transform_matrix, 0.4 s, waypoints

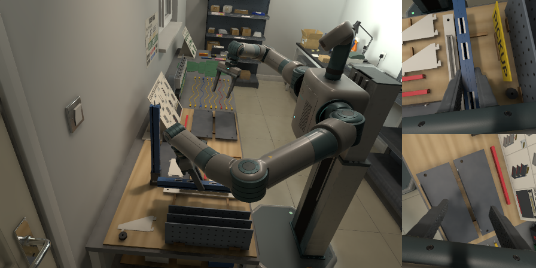R 459 -399 256, 20 5 -98, 85 -50 15, 84. L 551 226 107, -42 1 -91, 2 100 0, 24. Base. Camera 587 1045 861, -2 -85 -53, -100 -2 7
right matrix: 0.484 0.851 0.204 0.459 0.863 -0.503 0.050 -0.399 0.145 0.151 -0.978 0.256; gripper: 0.084
left matrix: -0.907 0.019 -0.420 0.551 0.017 1.000 0.009 0.226 0.420 0.001 -0.907 0.107; gripper: 0.024
base: 0.000 0.000 0.000

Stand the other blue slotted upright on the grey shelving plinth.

right matrix: 0.484 0.851 0.205 0.459 0.863 -0.503 0.050 -0.399 0.146 0.152 -0.978 0.256
left matrix: -0.975 0.018 -0.221 0.515 0.017 1.000 0.007 0.205 0.221 0.003 -0.975 0.150; gripper: 0.000
